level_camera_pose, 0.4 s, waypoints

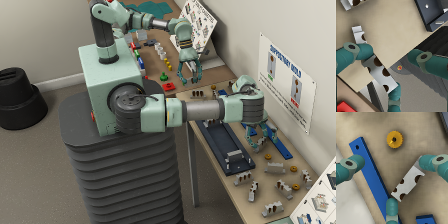R 280 1107 1207, 31 91 -28, -68 42 60, 76, tips 0 -46 147, 40 23 147, -39 23 147. L 14 1040 1584, 12 91 -41, 26 -42 -87, 53, tips 0 31 145, 34 -15 146, -33 -15 146. Base. Camera 1164, -6 61 79, 100 10 0
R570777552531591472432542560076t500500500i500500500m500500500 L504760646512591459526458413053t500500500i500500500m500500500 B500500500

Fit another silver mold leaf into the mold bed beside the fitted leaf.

R570780552531591472432542560044t500509499i491495500m509495500 L504760646512591459526458413039i488502498m511502498
